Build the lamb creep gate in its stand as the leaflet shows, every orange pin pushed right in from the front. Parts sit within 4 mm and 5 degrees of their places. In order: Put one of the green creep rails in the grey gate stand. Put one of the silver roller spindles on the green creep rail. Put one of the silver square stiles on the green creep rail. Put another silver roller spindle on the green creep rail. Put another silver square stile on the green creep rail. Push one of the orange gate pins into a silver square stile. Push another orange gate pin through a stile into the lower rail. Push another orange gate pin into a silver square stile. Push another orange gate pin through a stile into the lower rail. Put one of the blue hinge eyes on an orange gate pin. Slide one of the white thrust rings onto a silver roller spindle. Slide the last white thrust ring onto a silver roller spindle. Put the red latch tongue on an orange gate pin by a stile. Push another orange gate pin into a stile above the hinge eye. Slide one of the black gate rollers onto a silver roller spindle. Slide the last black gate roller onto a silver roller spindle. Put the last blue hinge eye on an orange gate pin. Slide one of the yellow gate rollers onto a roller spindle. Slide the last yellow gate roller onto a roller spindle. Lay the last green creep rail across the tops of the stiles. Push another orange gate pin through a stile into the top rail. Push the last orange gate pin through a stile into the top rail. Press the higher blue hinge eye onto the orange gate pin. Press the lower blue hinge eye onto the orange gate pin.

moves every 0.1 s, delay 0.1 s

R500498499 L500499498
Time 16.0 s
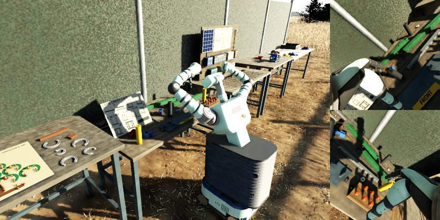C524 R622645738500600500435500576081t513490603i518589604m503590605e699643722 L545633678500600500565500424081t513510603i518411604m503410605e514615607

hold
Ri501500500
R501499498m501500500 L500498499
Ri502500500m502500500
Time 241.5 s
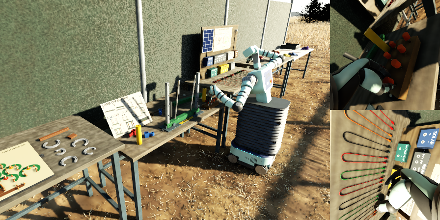C524 R774632907549569553413535535015t514520590i514559592m506536562e833610843 L612700745500600500528500404014t512474604i520449606m505447605e658680668

L501485499e495493499
L501478499t501491497e491488499
L501472500e488483497
L501471500t501490497
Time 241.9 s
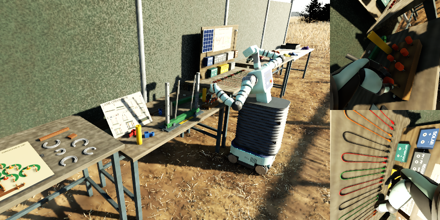C524 R774632907549569553413535536015t514520590i514559592m506536562e834610843 L612692745500600500528500404013t513474604i521449605m506447605e655675667

L500473500i499505498m500505498
L500483499t501489497
L501493499
Lm499505498
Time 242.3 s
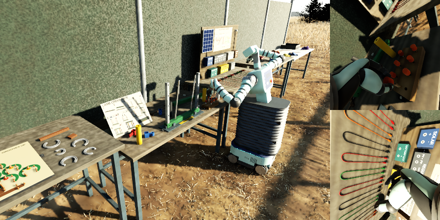C524 R774632908549569553413535535015t514520590i514559592m506536562e833610843 L612684745500600500528500404013t513474604i521449605m506447605e652669666

hold
L500498498501500500500
L497495491504499502500
L495491483507498504500
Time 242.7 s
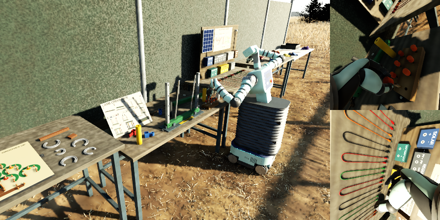C524 R774632908549569553413535535015t514520590i514559592m506536562e833610843 L611683744500600501528501404013t513473604i521449605m505447605e654671665

L494489476511497507500
L492488471514496509500e530531501
L492488471515495509500e529532506
L493489474515495509500
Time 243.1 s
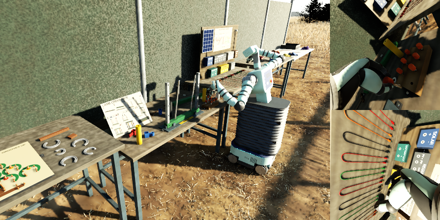C524 R774632907549569553413535535015t514520590i514559592m506536562e833610843 L608679734489597520531523408013t513473604i521449605m505447605e666682665

L494491476515495510500
L496492479515495510500
L496493480515495510500
L496493481516495509500
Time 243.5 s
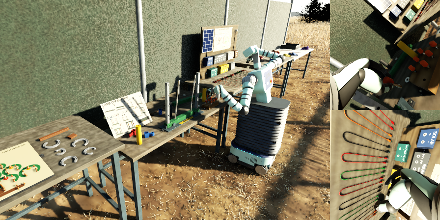C524 R774632907549569553413535536015t514520590i514559592m506536562e833610843 L604675724473587541533548419013t513473604i521449605m505447605e677694671

L496493483516495509500e512523525
L496494485515495510500
L496494486515495510500
L496494486515495510500
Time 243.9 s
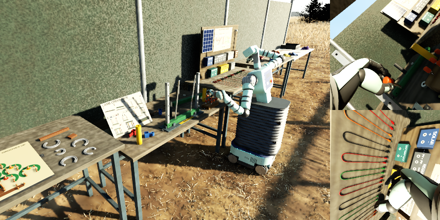C524 R774632907549569553413535535015t514520590i514559592m506536562e833610843 L601672718457570558530571436013t513473604i521449605m505447605e682703681

L497495486515495509500
L497495487516495509500
L496495488516495510500
L496495489515495510500e496511531
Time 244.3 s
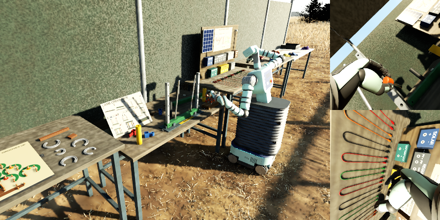C524 R774632907549569553413535535015t514520590i514559592m506536562e833610843 L599669712444547568523588458013t513473604i521449605m505447605e683708693

L496496490515495510500
L495496490515494510500
L496496490515494510500
L496496491515495509500
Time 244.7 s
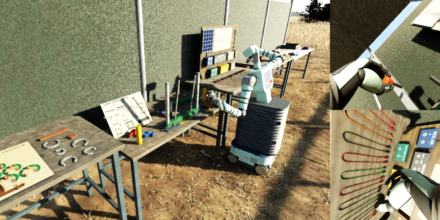C524 R774632908549569553413535535015t514520590i514559592m506536562e833610843 L596667708433521571511598482013t513473604i521449605m505447605e681712705

L496496493512496508500
L498497495508497506500
L499498497504499503500
hold
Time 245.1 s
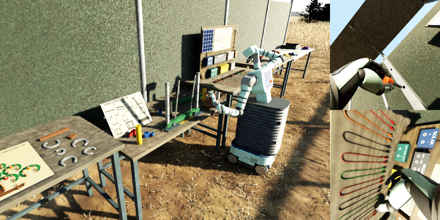C524 R774632908549569553413535535015t514520590i514559592m506536562e833610843 L595665705428502569501600498013t513473604i521449605m505447605e679712712

hold
hold
L497498504500501500500
L493498508500502500500
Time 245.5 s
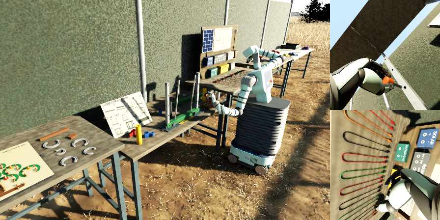C524 R774632907549569553413535536015t514520590i514559592m506536562e833610843 L594665706429502570501600498013t513473604i521449605m505447605e678712712

L492498507500502500500
L493499506500502500500
L495499504
L497498503
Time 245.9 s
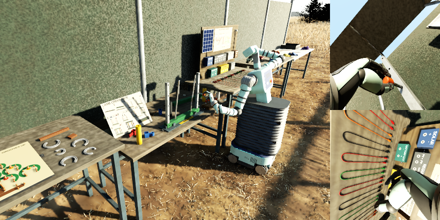C524 R774632908549569553413535535015t514520590i514559592m506536562e833610843 L591665709431502572501600498013t513473604i521449605m505447605e676711713

L497498503
L497499503
L498499502
hold
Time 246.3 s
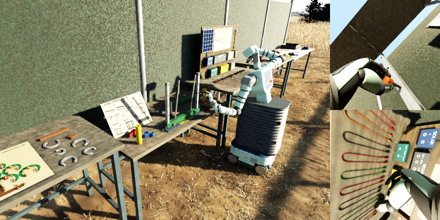C524 R774632908549569553413535535015t514520590i514559592m506536562e833610843 L589665711431502572501600498013t513473604i521449605m505447605e675711714

hold
Li498506499
hold
hold
hold
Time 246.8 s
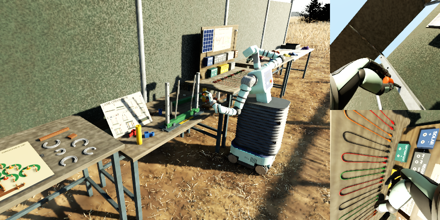C524 R774632908549569553413535535015t514520590i514559592m506536562e833610843 L589665711431502572501600498013t513473604i520449605m505447605e675711714

hold
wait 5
Lt500490497
hold
L498499502
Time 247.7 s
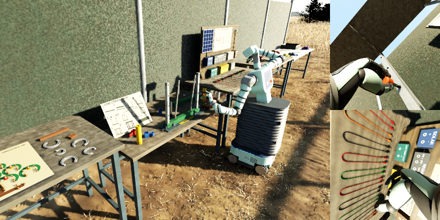C524 R774632908549569553413535535015t514520590i514559592m506536562e833610843 L589665711431502572501600498013t512473604i520449606m505447605e675711714

L493499506
L490499508
L490499509
L491498509e492498510
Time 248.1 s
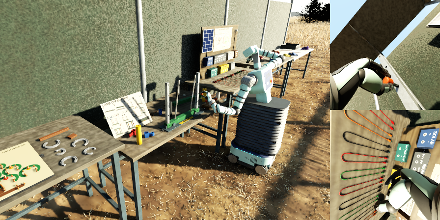C524 R774632908549569553413535535015t514520590i514559592m506536562e833610843 L586665714431502572501600498013t512474604i520449606m505447605e672711716

L492498508
L494499506
L495499504
L497499502
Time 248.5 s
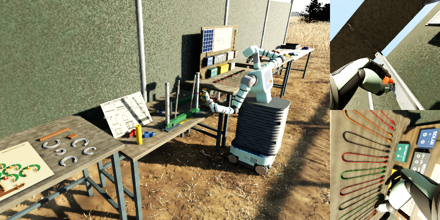C524 R774632908549569553413535535015t514520590i514559592m506536562e833610843 L583665717431502572501600498013t512474604i520449606m505447605e670710719

hold
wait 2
Lt500495499i499503499m500502499
Lt500501500i500499500m500499500
hold
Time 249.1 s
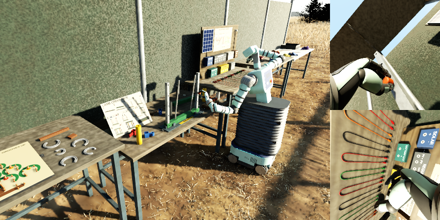C524 R774632908549569553413535536015t514520590i514559592m506536562e833610843 L582665718431502572501600498014t512474604i520449606m505447605e669710719

Lt500501500i500498500m500498500
Lt500502500i500498500m500498500
Lt500503500i500497500m500497500
Lt501509500i500490500m500492500
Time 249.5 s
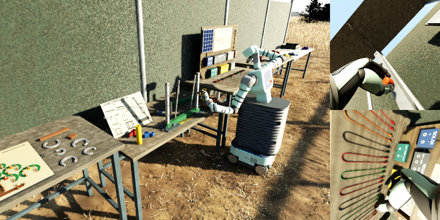C524 R774632908549569553413535535015t514520590i514559592m506536562e833610843 L582665718431502572501600498019t512477605i520447606m505444605e669710719

Lt501509500i500491500m500494500
Lt501505500
Lt500501500i500498500
Lt500499500
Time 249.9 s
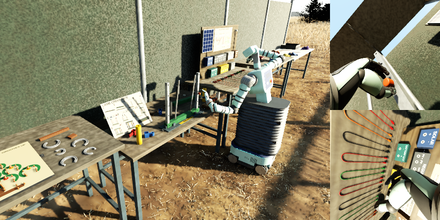C524 R774632908549569553413535535015t514520590i514559592m506536562e833610843 L582665718431502572501600498034t512484605i520438606m505438605e669710719

hold
L506498495
L513498487
L518497483
L520495484498501499500
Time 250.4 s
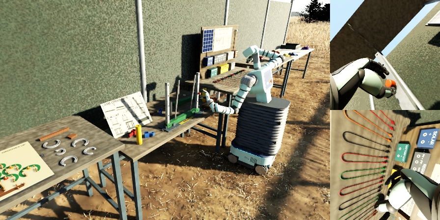C524 R774632908549569553413535535015t514520590i514559592m506536562e833610842 L586665714431502572501600498033t513484605i520438606m505438605e673711715

L516491492494504497500
L510486502489507496500
L508486509486508496500
L508489513485508495500e497493473
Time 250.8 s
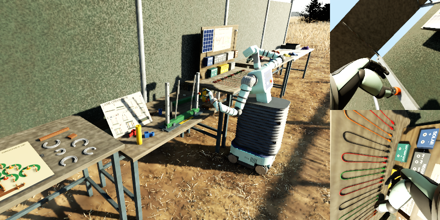C524 R774632908549569553413535536015t514520590i514559592m506536562e833610843 L592661713436515576505599485033t513484605i520438606m505438605e675710704

L509492515485509495500e497492474
L511495516485509495500e498491474
L512498517485508495500
L512500518485508495500
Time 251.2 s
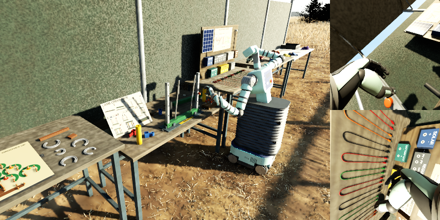C524 R774632908549569553413535536015t514520590i514559592m506536562e833610843 L597660720448537577509592461033t513484605i520438606m505438605e674706692

L512503520485509495500
L512505521485509495500
L513507521485509496500
L513508522485509496500
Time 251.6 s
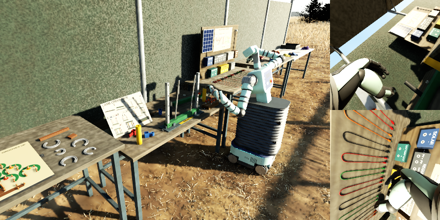C524 R774632907549569553413535536015t514520590i514559592m506536562e833610843 L602662729461559571509579440033t513484605i520438606m505438605e673701683

L514509524485509495500e491489487
L514511524485508495500e490489490
L514512525485508496500e488487490
L514513526485509496500e485486491
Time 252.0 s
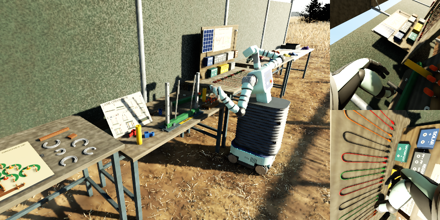C524 R774632908549569553413535536015t514520590i514559592m506536562e833610843 L609668740474576559504562422033t513484605i520438606m505438605e669696677

L513514527485509495500e482486494
L513514528485509496500e479485497
L513515528485509496500e476484499
L513515529485508496500e473484503
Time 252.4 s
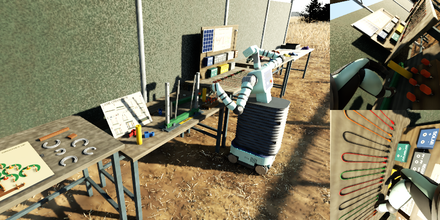C524 R774632907549569553413535536015t514520590i514559592m506536562e833610843 L615676752486590542496541409033t513484605i520438606m505438605e660689676

L513515530485508496500e470483508
L512514531485508496500e467482513
L511514532485508497500e465481518
L510513532485508497500e464481525
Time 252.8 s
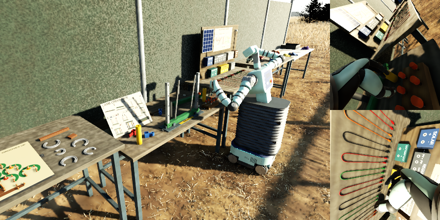C524 R774632907549569553413535536015t514520590i514559592m506536562e833610843 L621684765496598520486519403033t513484605i520438606m505438605e646681681

L508510528487507497500
L505506522490505498500
L503502513494503500500
hold
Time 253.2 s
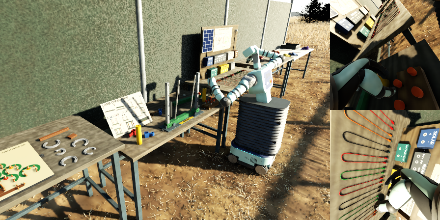C524 R774632908549569553413535535015t514520590i514559592m506536562e833610842 L624689775500600500477500403033t513484605i520438606m505438605e635675690

L501498500
hold
hold
L501505500500500499500
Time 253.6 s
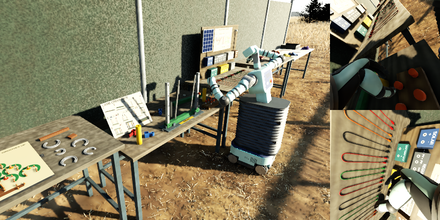C524 R774632907549569553413535535015t514520590i514559592m506536562e834610842 L624689776499600500476500403033t513484605i520438606m505438605e635675690

L501515500501501499500
L501520499501501499500
L501518499
L501514499e508512503
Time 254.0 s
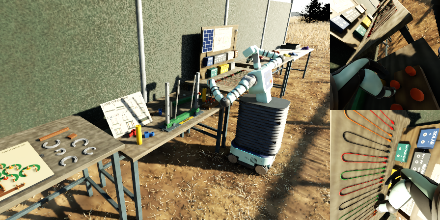C524 R774632908549569553413535535015t514520590i514559592m506536562e833610842 L625696776501600501476501403033t513484605i520438606m505438605e639680690

L500510499e507510504
L500505499
hold
hold
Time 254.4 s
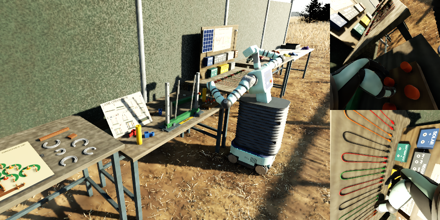C524 R774632908549569553413535536015t514520590i514559592m506536562e834610842 L625700776501600501476501403033t513484605i520438606m505438605e641683691

Lt500499500i500502500
Lt500495500i500506500m500505500
Lt500495500
Lt500495500i500506500
Lt500495500i500506500m500505500
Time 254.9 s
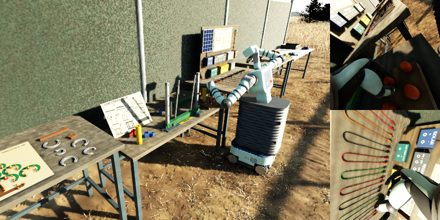C524 R774632908549569553413535535015t514520590i514559592m506536562e834610842 L625700776501600501476501403025t513479605i520443606m505442605e641683691

Lt500495500i500506500
Lt500496500i500506500m500505500
Lt500499500i500503500m500505500
Lt500501500i500501499m500505500
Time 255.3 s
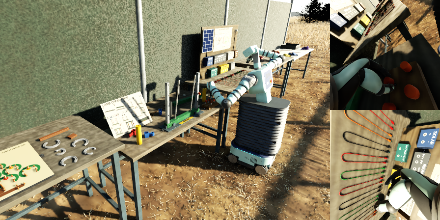C524 R774632908549569553413535535015t514520590i514559592m506536562e834610842 L625700776501600501476501403016t513476605i520449606m505447605e641683691

Lt500496499i500504499m501500500
Lt501491498i499505499m500500499
Lt501489497i499506498m500501498
Li499505498m500503498
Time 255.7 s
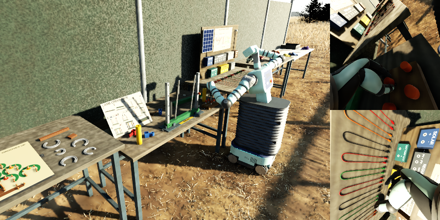C524 R774632908549569553413535535015t514520590i514559592m506536562e834610842 L624700776501600501476501403014t513475605i520450606m505448605e641683691

Li499506498
Lm500504499
L501498500t501491498
L501497500
L501492499
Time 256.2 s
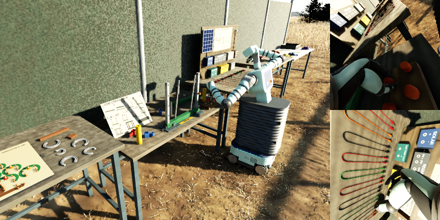C524 R774632908549569553413535535015t514520590i514559592m506536562e834610842 L625700776501600501476501403014t512475604i520450606m505448605e641683691

L501487499
L500481499
L500475499
L500471499
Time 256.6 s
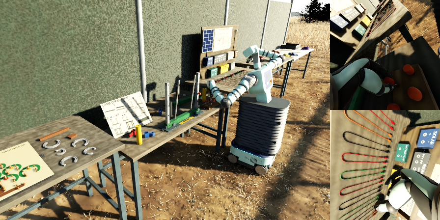C524 R774632908549569553413535536015t514520590i514559592m506536562e834610842 L625694776501600501476501403014t512475605i520450606m505448605e637677690

L501470499e488483502
L501478499
L500490500t502489497i499507498
Lt502488497m500505498
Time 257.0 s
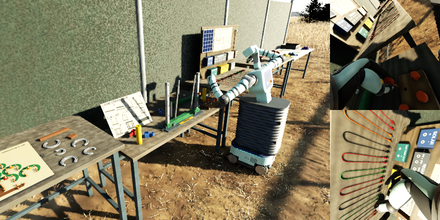C524 R774632908549569553413535535015t514520590i514559592m506536562e834610842 L625684776501600500476501403014t512475605i520450606m505448605e633672691

hold
L501498499
L500494497502501502500
L497489494504502505500
